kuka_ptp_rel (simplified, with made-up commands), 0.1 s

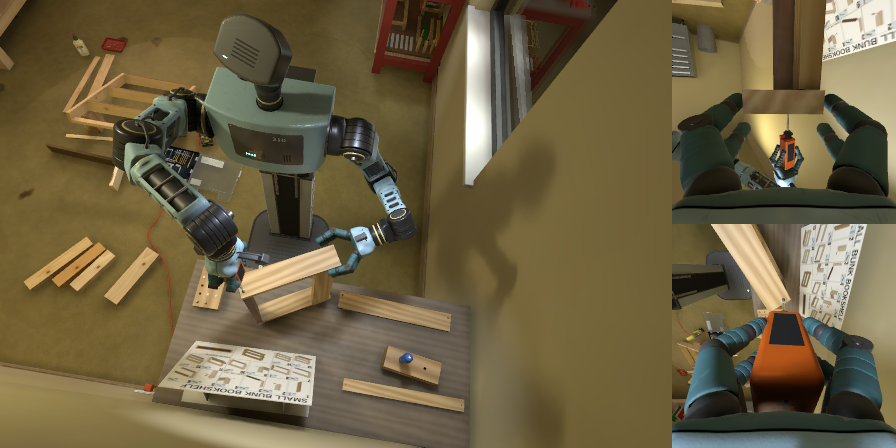R joints 126 2 -100 56 -57 103 -125, 492 5 604, 2 0 -100, 100 -1 2, 34, tips 19 -24 130, 19 26 131, -19 24 131, -19 -25 131. L joints -17 19 35 138 96 -88 -136, 366 211 431, 45 -83 -34, 88 47 0, 79, tips 19 48 131, 19 -47 131, -19 -48 131, -19 48 131. Torso joints 891. Base. Camera 717 199 1441, -41 2 -91, -14 99 8

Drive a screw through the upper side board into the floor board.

R: GRIP(19.2)
L: GRIP(79.5)
